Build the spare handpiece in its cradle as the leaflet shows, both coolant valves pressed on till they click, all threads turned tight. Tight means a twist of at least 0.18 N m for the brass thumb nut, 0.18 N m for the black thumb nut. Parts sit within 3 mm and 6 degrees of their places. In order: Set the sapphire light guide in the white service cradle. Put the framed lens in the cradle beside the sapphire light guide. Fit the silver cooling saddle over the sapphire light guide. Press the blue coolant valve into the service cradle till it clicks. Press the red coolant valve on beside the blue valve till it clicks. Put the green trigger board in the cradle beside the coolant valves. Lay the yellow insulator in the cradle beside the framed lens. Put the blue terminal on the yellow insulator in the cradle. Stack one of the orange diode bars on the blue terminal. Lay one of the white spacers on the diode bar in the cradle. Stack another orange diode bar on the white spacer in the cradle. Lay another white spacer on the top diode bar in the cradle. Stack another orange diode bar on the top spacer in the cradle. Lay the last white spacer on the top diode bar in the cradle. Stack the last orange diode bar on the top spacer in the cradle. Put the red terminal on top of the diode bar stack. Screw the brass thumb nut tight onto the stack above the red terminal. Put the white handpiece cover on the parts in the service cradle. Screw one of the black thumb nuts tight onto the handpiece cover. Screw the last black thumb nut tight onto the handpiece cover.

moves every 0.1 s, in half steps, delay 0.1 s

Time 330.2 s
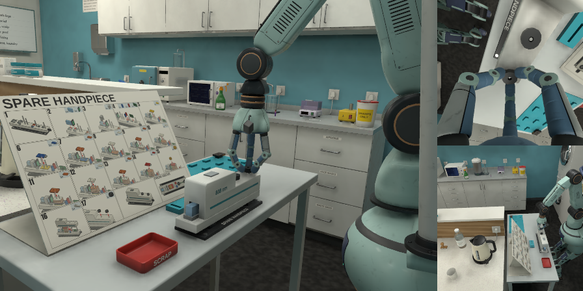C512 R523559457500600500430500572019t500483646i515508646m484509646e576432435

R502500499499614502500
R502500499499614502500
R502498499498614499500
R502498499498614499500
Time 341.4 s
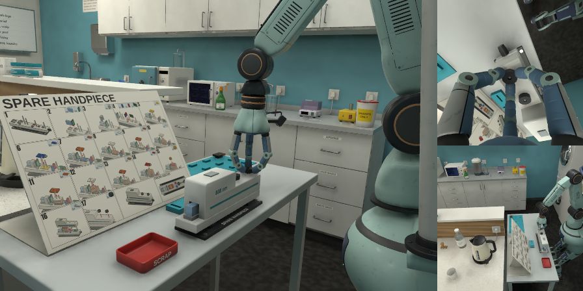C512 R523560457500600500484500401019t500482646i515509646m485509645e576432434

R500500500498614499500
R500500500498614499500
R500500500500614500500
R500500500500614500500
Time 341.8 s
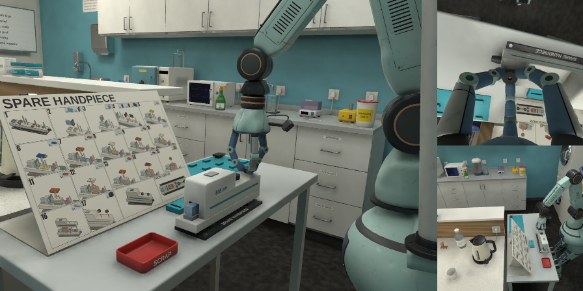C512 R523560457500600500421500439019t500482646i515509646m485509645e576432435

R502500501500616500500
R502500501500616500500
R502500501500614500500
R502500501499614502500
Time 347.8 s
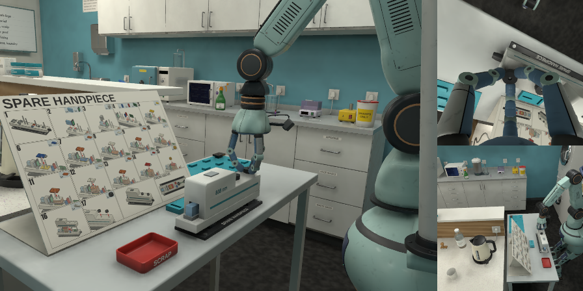C512 R523560457500600500428500431018t500482646i515507645m485509645e576432435

R500498500498616499500
R500498500498616499500
R500498500500614500500
R502498501500614500500
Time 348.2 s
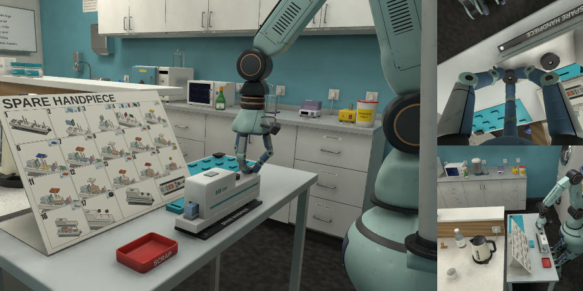C512 R523560457500600500400500510018t500483645i515508645m485509645e576432435

R502498501500616500500t500518490i476490485m522484484
R500498500500618500500
R500498500499616502500
R502498501499614502500
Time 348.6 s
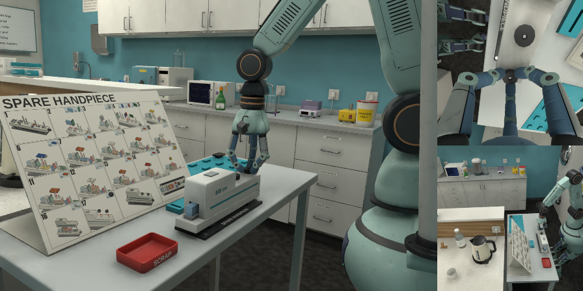C512 R523560457501600500443500582018t500483645i515508645m485509645e575432435

R502498501500614500500
R502498499500616500500
R502498499500616500500
R502498499500616500500
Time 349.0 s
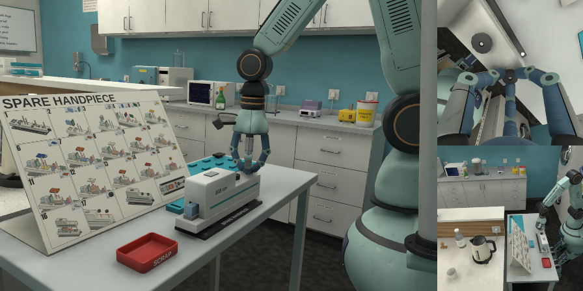C512 R523560457500600500525500597018t500483645i515508645m485509645e576432435

R502498499500616500500
R502498499500614500500i476491485
R502498499500614500500t500514493i481493489m517487489
R502498499500602500500t500505498i493497497m506495497
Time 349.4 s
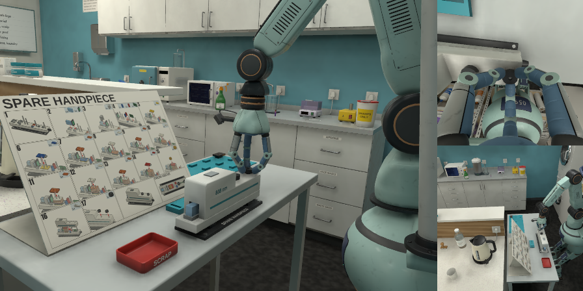C512 R523560457500600500585500553018t500483645i515508645m485509645e576432435

R502498499500576500500t500499500i501500500m499501500
R501498498500514500500t500498500i502501500m498501500
R501500498500452500500
R500500500500412500500
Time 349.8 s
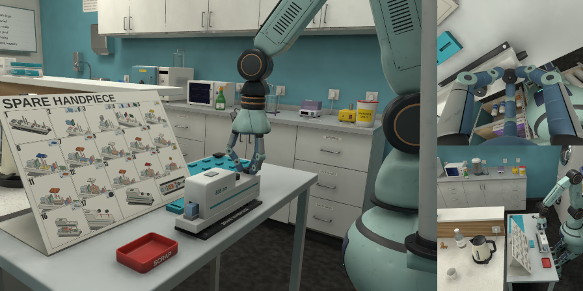C512 R523560457500600500600500496023t500480646i517508646m484510646e576432435

R500500500500392500500
R500500500500386500500
R500500500500386500500
R500500500500386500500
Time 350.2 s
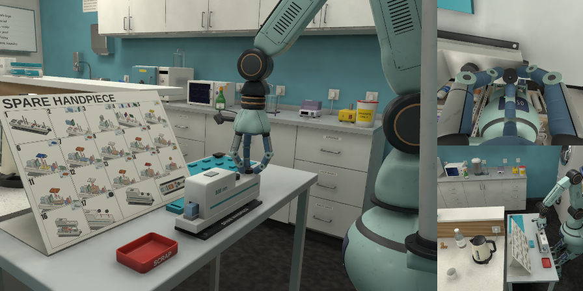C512 R523560457500600500576500565024t500480646i518510645m483510646e576432435

R500500500500386500500
R500500500500384500500
R500500500500386500500
R500500500500386500500
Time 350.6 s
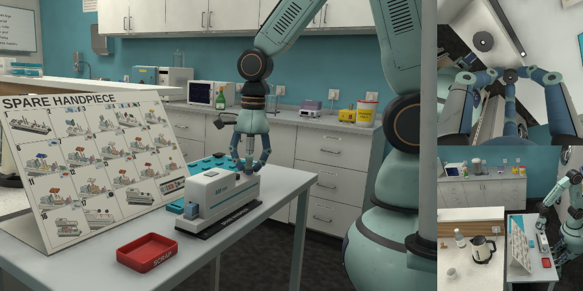C512 R523560457500600500501500600024t500480646i518510645m483510646e576432435

R500500500500386500500
R500500500500384500500
R500502500500386500500
R500502500502386501500
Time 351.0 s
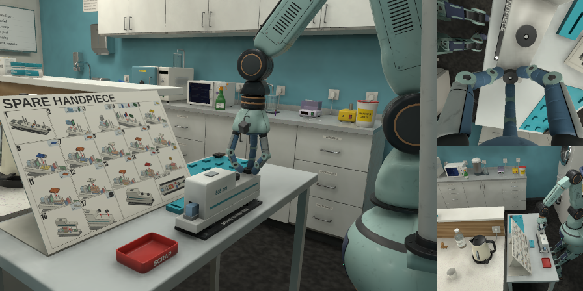C512 R523560457500600500425500566024t500480646i518510645m483510646e576432435

R500500500502386501500
R500500500501386498500
R500500500501386498500
R500500500500386500500
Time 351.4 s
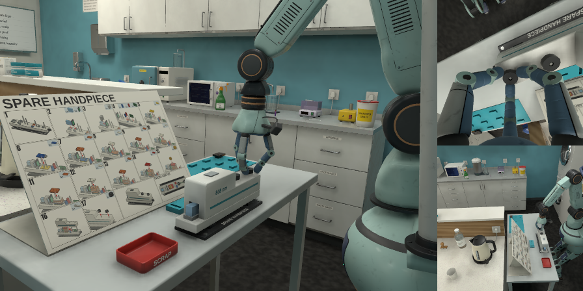C512 R523560457500600500401500486024t500480646i518509645m482510646e576432435

R501500498500388500500
R500500500500386500500
R500500500500384500500
R500500500500384500500
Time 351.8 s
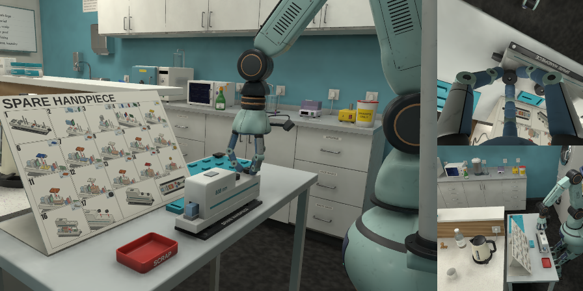C512 R523560457500600500445500416024t500480646i518509645m482510646e576432435

R500500500502388501500t500503501i498500502m499501501
R500500500502402501500
R500500500500424500500t500498501i497499501
R500500500500484500500t500504498i496498498m505497498
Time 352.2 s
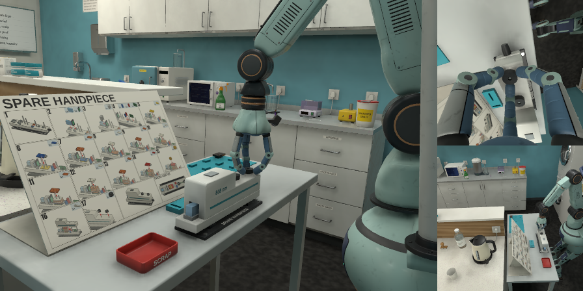C512 R523560457500600500524500403024t500480647i517510647m482511646e576432435

R500500500500548500500t500512494i486492491m516491492
R500500500500588500500t500515492i483490488m519489489
R500500500500608500500t500512494i486493492m514491492
R500498500500614500500t500513494i485491491m516490491
